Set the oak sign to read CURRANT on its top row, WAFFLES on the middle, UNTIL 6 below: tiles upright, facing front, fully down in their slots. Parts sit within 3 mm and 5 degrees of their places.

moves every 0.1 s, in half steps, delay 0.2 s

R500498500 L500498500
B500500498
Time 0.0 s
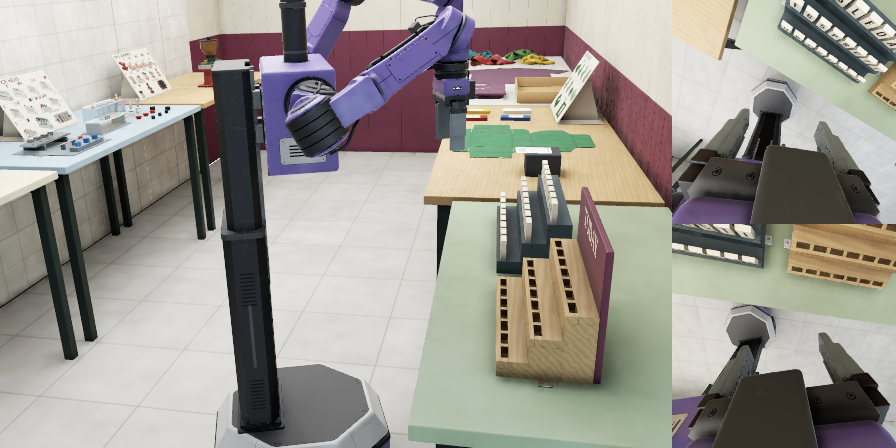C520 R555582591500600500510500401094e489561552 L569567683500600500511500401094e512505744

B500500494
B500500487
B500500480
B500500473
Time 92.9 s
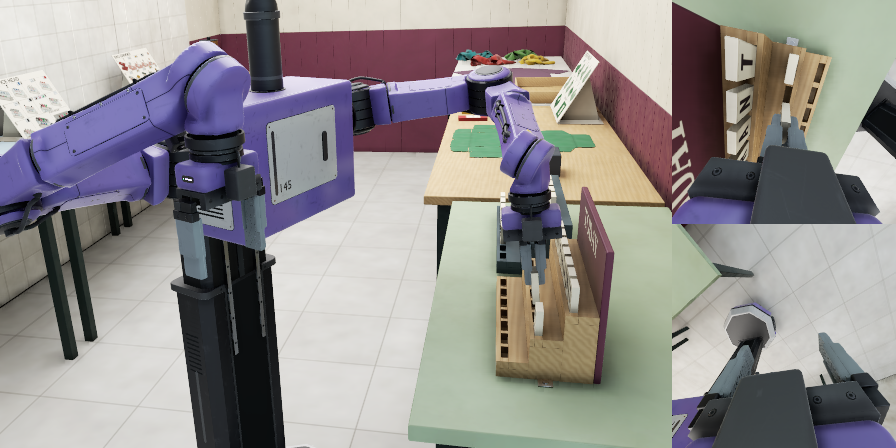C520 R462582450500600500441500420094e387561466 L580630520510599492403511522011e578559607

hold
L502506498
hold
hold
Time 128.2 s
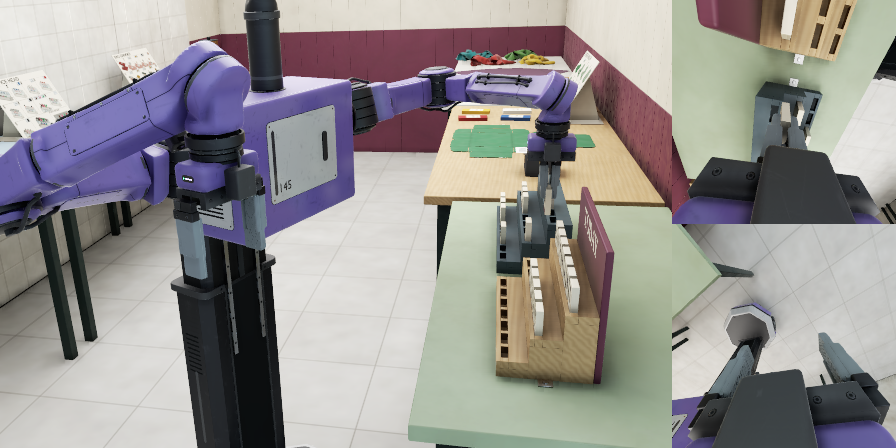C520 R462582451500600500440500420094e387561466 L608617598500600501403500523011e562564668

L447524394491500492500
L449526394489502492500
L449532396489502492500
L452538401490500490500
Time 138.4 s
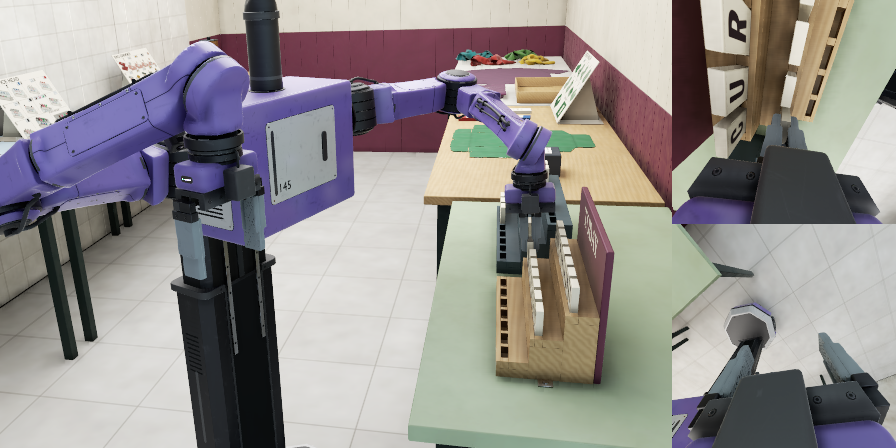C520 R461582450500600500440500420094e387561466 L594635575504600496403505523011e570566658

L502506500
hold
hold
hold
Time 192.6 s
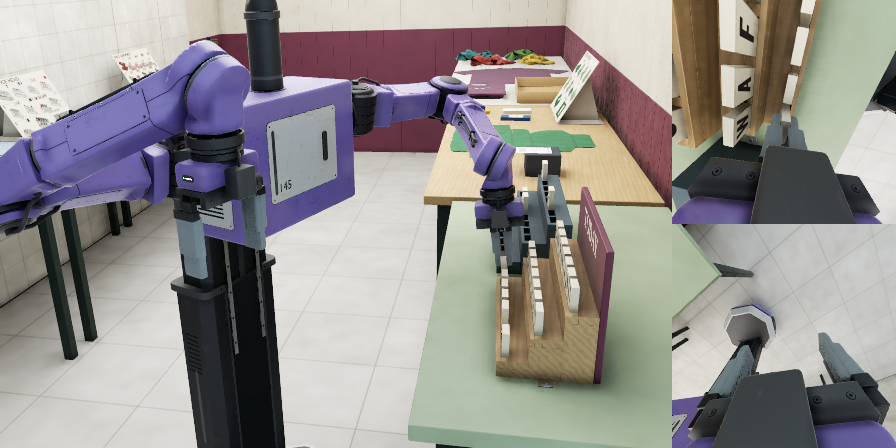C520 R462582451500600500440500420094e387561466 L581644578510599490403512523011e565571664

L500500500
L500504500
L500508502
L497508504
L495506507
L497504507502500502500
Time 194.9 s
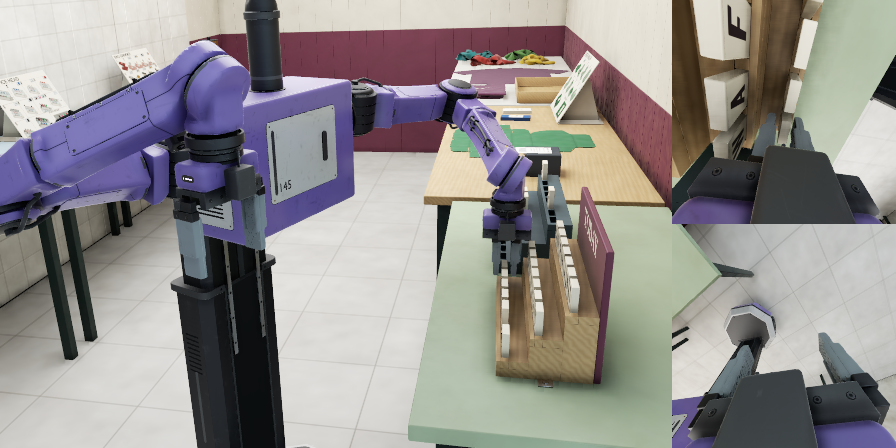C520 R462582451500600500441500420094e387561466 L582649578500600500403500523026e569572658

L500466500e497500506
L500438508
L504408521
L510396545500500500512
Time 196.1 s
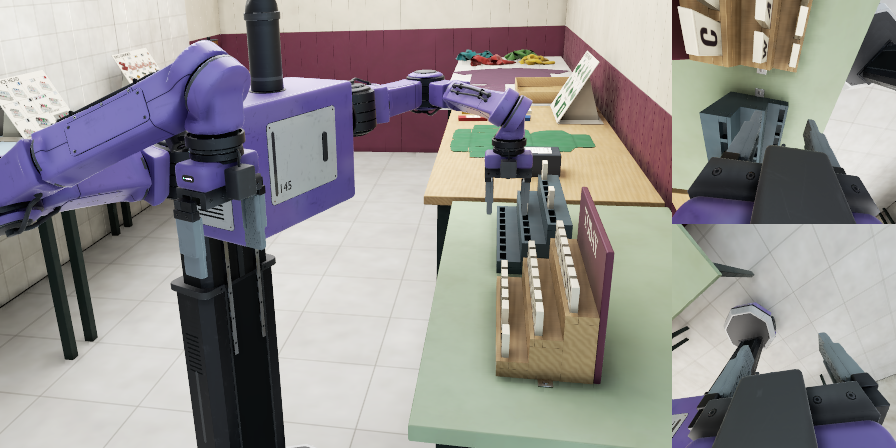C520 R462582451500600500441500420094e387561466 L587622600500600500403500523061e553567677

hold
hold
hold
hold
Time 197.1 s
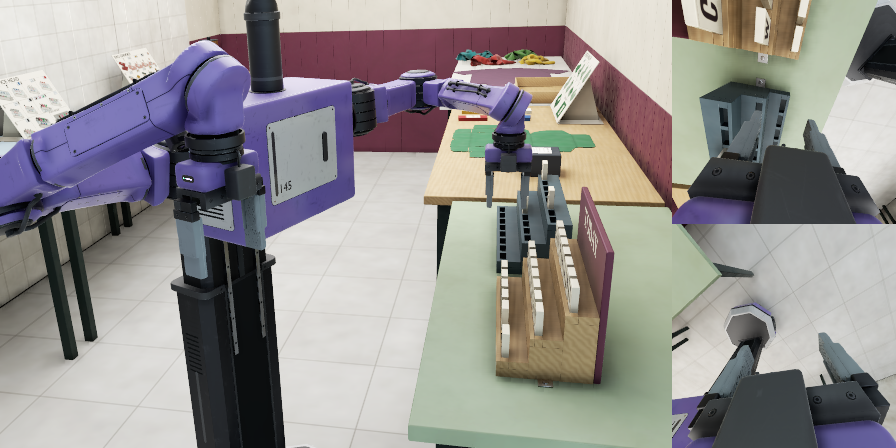C520 R462582451500600500441500420094e387561466 L588621604500600500403500523061e550568679

done
